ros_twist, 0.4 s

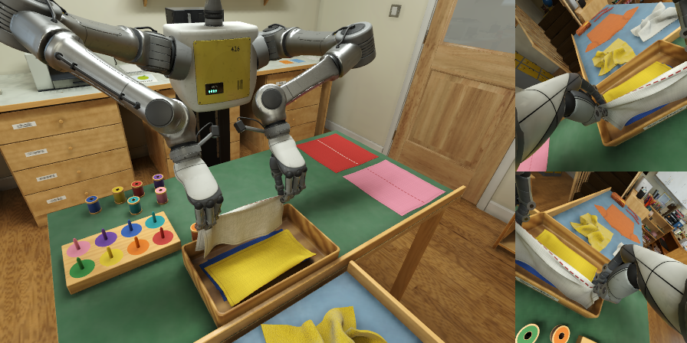R 622 -299 902, -4 0 -100, 100 1 -4, 0, tips 17 43 133, 26 52 135, 6 52 136, -11 51 131. L 621 -95 901, -4 1 -100, -100 -1 4, 0, tips 19 -53 132, 25 -68 133, 6 -57 138, -11 -58 131. Base. Camera 1088 -484 1360, -70 47 -55, 54 84 4

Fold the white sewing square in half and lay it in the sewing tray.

right_twist: {linear: {x: 0.024, y: 0.003, z: -0.040}, angular: {x: 0.00, y: 0.09, z: 0.01}}
right_gripper: {position: 0.000}
right_thumb: {thumb_x: 0.000, thumb_y: 0.000, thumb_z: 0.000}
right_index: {index_x: 0.000, index_y: 0.000, index_z: 0.000}
right_middle: {middle_x: 0.000, middle_y: 0.000, middle_z: 0.000}
right_ring: {ring_x: 0.000, ring_y: 0.000, ring_z: 0.000}
left_twist: {linear: {x: 0.024, y: 0.003, z: -0.040}, angular: {x: 0.00, y: 0.10, z: 0.00}}
left_gripper: {position: 0.000}
left_thumb: {thumb_x: 0.000, thumb_y: 0.000, thumb_z: 0.000}
left_index: {index_x: 0.000, index_y: 0.000, index_z: 0.000}
left_middle: {middle_x: 0.000, middle_y: 0.000, middle_z: 0.000}
left_ring: {ring_x: 0.000, ring_y: 0.000, ring_z: 0.000}
cmd_vel: {linear: {x: 0.000, y: 0.000}, angular: {z: 0.000}}
